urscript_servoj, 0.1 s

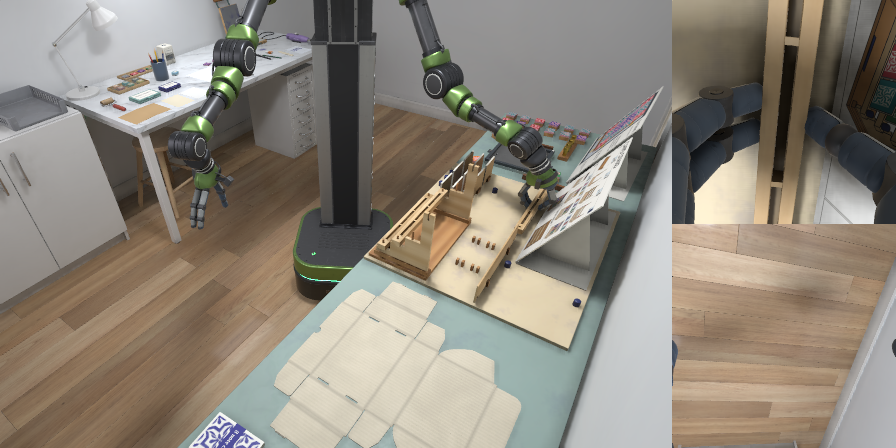R joints 10 53 22 2 -104 3, 692 -325 137, 19 -3 -98, 96 -22 19, 126, tips 0 -75 146, 12 74 147, -12 74 147. L joints 45 25 54 -24 -44 -157, 454 672 44, -15 9 -98, 51 86 0, 20, tips 0 19 144, 12 -18 146, -12 -19 146. Torso joints 698. Base. Camera 1711 167 914, -78 -10 -61, -10 99 -3
servoj([0.1765, 0.9268, 0.3879, 0.0331, -1.8188, 0.0467]) # right
rq_move(0) # right
set_thumb([0.000, -0.075, 0.146]) # right
set_index([0.012, 0.074, 0.147]) # right
set_middle([-0.012, 0.074, 0.147]) # right
servoj([0.7872, 0.4357, 0.9496, -0.4260, -0.7679, -2.7369]) # left
rq_move(214) # left
set_thumb([0.000, 0.019, 0.144]) # left
set_index([0.012, -0.018, 0.146]) # left
set_middle([-0.012, -0.019, 0.146]) # left
set_torso([0.698])
set_base([0.000, 0.000, 0.0000])

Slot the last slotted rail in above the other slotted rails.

servoj([0.1768, 0.9260, 0.3891, 0.0333, -1.8190, 0.0463]) # right
servoj([0.7815, 0.3912, 1.2016, -0.3607, -0.9624, -2.8360]) # left
rq_move(245) # left
set_thumb([0.000, 0.004, 0.138]) # left
set_index([0.012, -0.002, 0.140]) # left
set_middle([-0.012, -0.007, 0.142]) # left
set_base([0.000, 0.000, 0.0002])
